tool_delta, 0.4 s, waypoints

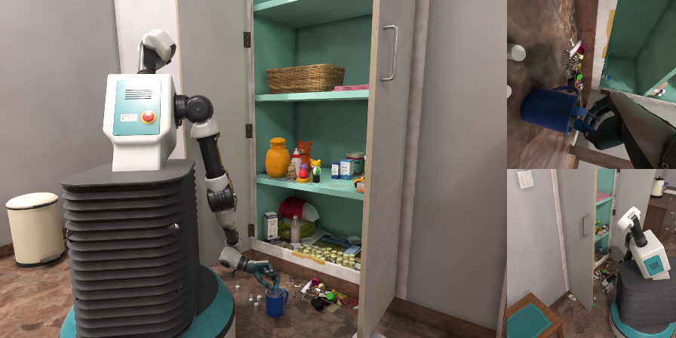R 70 729 1210, 55 49 -68, 81 -9 58, 6, tips 14 35 124, 23 57 124, 6 56 125, -10 43 56, -22 42 51. Camera 860, 0 19 98, 100 2 0

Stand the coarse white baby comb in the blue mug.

R508496506501504500494t503516494i499496499m499492496r500500501l500500500
